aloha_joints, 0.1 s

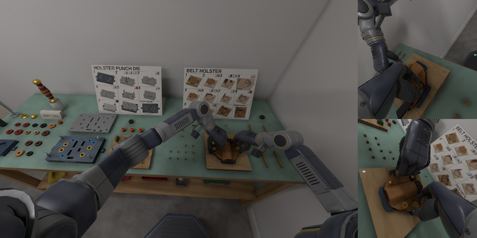R joints 81 53 -91 98 66 -59 -22, 465 -275 46, 0 0 -100, 82 57 0, 4, tips 14 34 124, 16 62 125, 6 43 69, -10 40 61, -21 40 56. L joints -12 58 -52 50 75 -77 -68, 456 -156 50, 0 1 -100, 40 92 1, 3, tips 16 -34 124, 15 -62 125, 7 -44 65, -10 -41 58, -22 -40 52. Torso joints 600. Base. Head 3 48. Camera 112 2 640, 67 4 -74, 5 -100 0
[-0.203, 1.007, -0.912, 0.868, 1.317, -1.352, -1.182, 0.04, 0.016, -0.034, 0.124, 0.015, -0.062, 0.125, 0.007, -0.044, 0.065, -0.010, -0.041, 0.058, -0.022, -0.040, 0.052, 1.417, 0.929, -1.593, 1.718, 1.157, -1.035, -0.382, 0.04, 0.014, 0.034, 0.124, 0.016, 0.062, 0.125, 0.006, 0.043, 0.069, -0.010, 0.040, 0.061, -0.021, 0.040, 0.056, 0.600, 0.000, 0.000, 0.000, 0.052, 0.838]

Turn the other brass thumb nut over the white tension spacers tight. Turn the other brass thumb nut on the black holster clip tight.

[-0.311, 1.104, -0.889, 0.630, 1.410, -1.484, -1.509, 0.05, 0.016, -0.032, 0.124, 0.016, -0.063, 0.125, 0.007, -0.044, 0.067, -0.010, -0.041, 0.059, -0.021, -0.040, 0.053, 1.449, 0.865, -1.625, 1.813, 0.878, -1.043, -0.011, 0.05, 0.015, 0.032, 0.124, 0.017, 0.063, 0.125, 0.006, 0.043, 0.071, -0.010, 0.040, 0.063, -0.021, 0.040, 0.057, 0.600, 0.000, 0.000, 0.000, 0.054, 0.838]
